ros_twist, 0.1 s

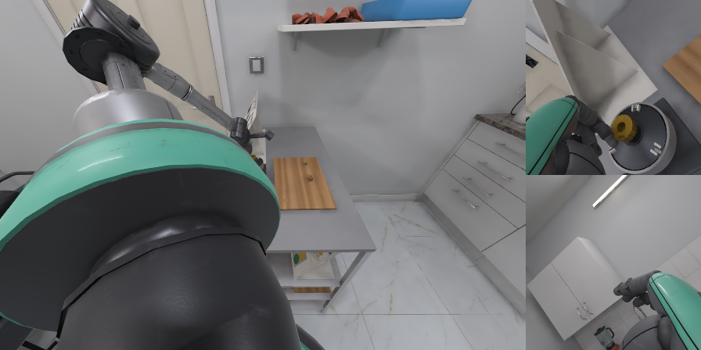R 508 -247 643, 82 57 4, 51 -76 40, 96, tips 15 -12 123, 21 106 124, 4 106 125, -13 107 122, -28 104 102. L 265 672 122, -3 3 -100, -45 -89 -1, 21, tips 15 -20 124, 15 -68 125, 6 -43 74, -10 -40 66, -21 -39 59. Base. Head 63 40. Camera 51 75 568, 33 69 -65, 89 -45 -3

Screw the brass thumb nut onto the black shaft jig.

right_twist: {linear: {x: 0.000, y: 0.000, z: 0.000}, angular: {x: 0.00, y: 0.00, z: 0.00}}
right_gripper: {position: 0.096}
right_thumb: {thumb_x: 0.000, thumb_y: 0.000, thumb_z: 0.000}
right_index: {index_x: 0.000, index_y: 0.000, index_z: 0.000}
right_middle: {middle_x: 0.000, middle_y: 0.000, middle_z: 0.000}
right_ring: {ring_x: 0.000, ring_y: 0.000, ring_z: 0.000}
right_little: {little_x: 0.000, little_y: 0.000, little_z: 0.000}
left_twist: {linear: {x: 0.049, y: 0.006, z: -0.004}, angular: {x: 0.00, y: 0.00, z: 0.00}}
left_gripper: {position: 0.026}
left_thumb: {thumb_x: 0.000, thumb_y: 0.000, thumb_z: 0.000}
left_index: {index_x: 0.000, index_y: -0.015, index_z: 0.000}
left_middle: {middle_x: 0.000, middle_y: 0.000, middle_z: 0.000}
left_ring: {ring_x: 0.000, ring_y: 0.000, ring_z: 0.000}
left_little: {little_x: 0.000, little_y: 0.000, little_z: 0.000}
cmd_vel: {linear: {x: 0.000, y: 0.000}, angular: {z: 0.00}}
head: {pan: 0.00, tilt: 0.00}
